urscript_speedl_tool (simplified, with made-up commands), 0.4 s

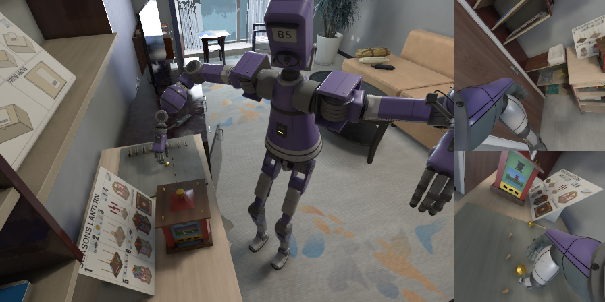R -361 834 968, 2 100 4, -19 4 -98, 39, tips 15 20 124, 24 73 126, 6 74 125, -10 41 66. L 427 430 371, 0 100 0, 66 0 75, 96, tips 15 12 123, 21 -106 124, 4 -106 125, -13 -107 122. Base. Camera 893, -3 63 77, 100 4 0

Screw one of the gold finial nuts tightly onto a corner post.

right: speedl(in_tool([0.000, 0.005, 0.056, 0.00, 0.00, 0.00]), a=5)
right: rq_move(153)
right: set_thumb([0.000, 0.000, 0.000])
right: set_index([0.000, 0.000, 0.000])
right: set_middle([0.000, 0.000, 0.000])
right: set_ring([0.000, 0.000, 0.000])
left: speedl(in_tool([0.000, 0.000, 0.000, 0.00, 0.00, 0.00]), a=5)
left: rq_move(0)
left: set_thumb([0.000, 0.000, 0.000])
left: set_index([0.000, 0.000, 0.000])
left: set_middle([0.000, 0.000, 0.000])
left: set_ring([0.000, 0.000, 0.000])
set_base([0.000, 0.000, 0.000])
